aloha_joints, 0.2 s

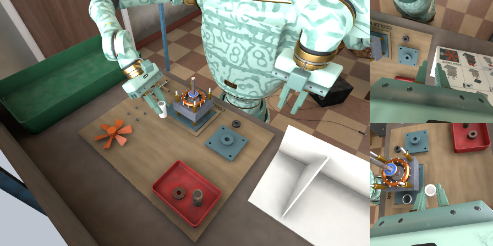R joints 104 39 -95 106 -88 67 -58, 486 -48 909, -8 57 -82, 99 15 1, 23. L joints 150 65 -114 137 151 -110 103, 355 261 1010, 1 0 -100, -1 100 0, 21. Torso joints 225. Base. Camera 777 320 1375, -47 -44 -76, -66 75 -3
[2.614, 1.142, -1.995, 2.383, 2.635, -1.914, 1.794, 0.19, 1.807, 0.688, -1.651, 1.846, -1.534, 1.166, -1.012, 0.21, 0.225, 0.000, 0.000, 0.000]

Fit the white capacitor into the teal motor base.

[2.615, 1.141, -1.995, 2.384, 2.636, -1.913, 1.795, 0.19, 1.841, 0.754, -1.637, 1.947, -1.553, 1.165, -0.914, 0.01, 0.225, 0.000, 0.000, 0.000]
